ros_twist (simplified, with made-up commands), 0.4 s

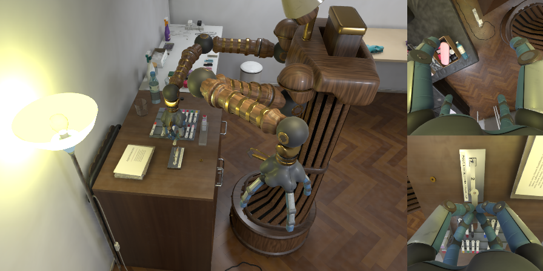R 634 168 958, -2 1 -100, 74 -68 -2, 12, tips 0 -16 177, 15 1 177, 1 15 177, -16 -2 177. L 163 734 1254, 0 0 -100, 34 -94 0, 195, tips 0 110 179, 110 0 179, 0 -110 179, -110 0 179. Base. Camera 311 1361 2062, 10 -74 -67, -99 -14 0

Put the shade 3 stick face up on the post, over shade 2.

right_twist: {linear: {x: -0.017, y: 0.114, z: -0.014}, angular: {x: 0.01, y: 0.01, z: 0.02}}
right_gripper: {position: 0.000}
right_thumb: {thumb_x: 0.000, thumb_y: 0.000, thumb_z: 0.000}
right_index: {index_x: 0.000, index_y: 0.000, index_z: 0.000}
right_middle: {middle_x: 0.000, middle_y: 0.000, middle_z: 0.000}
right_ring: {ring_x: 0.000, ring_y: 0.000, ring_z: 0.000}
left_twist: {linear: {x: 0.000, y: 0.000, z: 0.000}, angular: {x: 0.00, y: 0.00, z: 0.00}}
left_gripper: {position: 0.195}
left_thumb: {thumb_x: 0.000, thumb_y: 0.000, thumb_z: 0.000}
left_index: {index_x: 0.000, index_y: 0.000, index_z: 0.000}
left_middle: {middle_x: 0.000, middle_y: 0.000, middle_z: 0.000}
left_ring: {ring_x: 0.000, ring_y: 0.000, ring_z: 0.000}
cmd_vel: {linear: {x: 0.000, y: 0.000}, angular: {z: 0.000}}
